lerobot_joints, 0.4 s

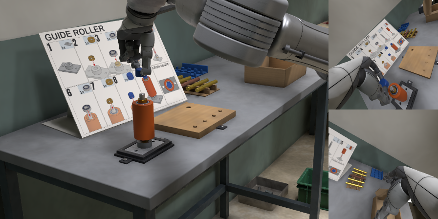R joints 105 61 -58 91 -100 101 -120, 609 -159 325, 0 0 -100, 98 -18 0, 104, tips 9 -10 133, 25 112 135, 7 113 135, -11 113 131. L joints 91 107 -75 126 100 -57 22, 536 410 193, -1 1 -100, -94 35 1, 10, tips 17 -32 122, 18 -69 123, 7 -48 68, -11 -47 60. Torso joints 581. Camera -243 1112 446, 67 -67 -31, -71 -70 -4
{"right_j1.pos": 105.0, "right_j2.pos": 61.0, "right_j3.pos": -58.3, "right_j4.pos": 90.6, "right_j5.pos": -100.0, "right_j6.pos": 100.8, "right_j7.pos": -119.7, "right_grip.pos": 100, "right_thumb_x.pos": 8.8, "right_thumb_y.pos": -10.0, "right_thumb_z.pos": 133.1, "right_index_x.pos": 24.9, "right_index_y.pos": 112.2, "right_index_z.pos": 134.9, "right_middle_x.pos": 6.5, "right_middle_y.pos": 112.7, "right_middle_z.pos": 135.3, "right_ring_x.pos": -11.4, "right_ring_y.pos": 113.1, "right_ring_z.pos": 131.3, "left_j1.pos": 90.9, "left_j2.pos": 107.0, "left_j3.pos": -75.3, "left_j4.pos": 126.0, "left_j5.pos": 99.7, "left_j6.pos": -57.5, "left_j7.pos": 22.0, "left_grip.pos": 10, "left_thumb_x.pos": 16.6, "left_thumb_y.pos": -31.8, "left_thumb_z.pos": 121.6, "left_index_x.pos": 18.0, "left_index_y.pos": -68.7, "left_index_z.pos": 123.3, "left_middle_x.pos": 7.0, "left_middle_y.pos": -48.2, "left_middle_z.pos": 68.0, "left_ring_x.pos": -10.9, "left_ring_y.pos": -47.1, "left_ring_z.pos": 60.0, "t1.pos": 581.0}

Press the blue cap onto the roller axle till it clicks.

{"right_j1.pos": 105.0, "right_j2.pos": 61.0, "right_j3.pos": -58.3, "right_j4.pos": 90.6, "right_j5.pos": -100.0, "right_j6.pos": 100.8, "right_j7.pos": -119.7, "right_grip.pos": 100, "right_thumb_x.pos": 8.8, "right_thumb_y.pos": -9.9, "right_thumb_z.pos": 133.1, "right_index_x.pos": 24.9, "right_index_y.pos": 112.2, "right_index_z.pos": 134.9, "right_middle_x.pos": 6.5, "right_middle_y.pos": 112.7, "right_middle_z.pos": 135.4, "right_ring_x.pos": -11.4, "right_ring_y.pos": 113.1, "right_ring_z.pos": 131.4, "left_j1.pos": 87.3, "left_j2.pos": 107.3, "left_j3.pos": -77.1, "left_j4.pos": 128.1, "left_j5.pos": 95.7, "left_j6.pos": -52.9, "left_j7.pos": 23.5, "left_grip.pos": 0, "left_thumb_x.pos": 15.6, "left_thumb_y.pos": -38.7, "left_thumb_z.pos": 119.7, "left_index_x.pos": 19.2, "left_index_y.pos": -60.9, "left_index_z.pos": 120.4, "left_middle_x.pos": 7.0, "left_middle_y.pos": -48.0, "left_middle_z.pos": 68.0, "left_ring_x.pos": -10.9, "left_ring_y.pos": -46.4, "left_ring_z.pos": 60.1, "t1.pos": 581.0}
